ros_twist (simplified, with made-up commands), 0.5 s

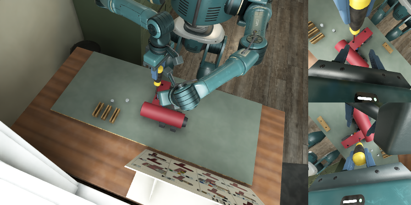R 488 -49 235, 0 1 -100, 96 -27 0, 28. L 519 7 170, -49 -36 -79, -60 80 0, 60. Base. Camera 973 99 839, -51 -16 -85, -36 93 3

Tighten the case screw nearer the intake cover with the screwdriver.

right_twist: {linear: {x: 0.002, y: 0.001, z: 0.000}, angular: {x: 0.00, y: 0.00, z: 2.13}}
right_gripper: {position: 0.019}
left_twist: {linear: {x: 0.000, y: 0.000, z: 0.000}, angular: {x: 0.00, y: 0.00, z: 0.00}}
left_gripper: {position: 0.060}
cmd_vel: {linear: {x: 0.000, y: 0.000}, angular: {z: 0.000}}
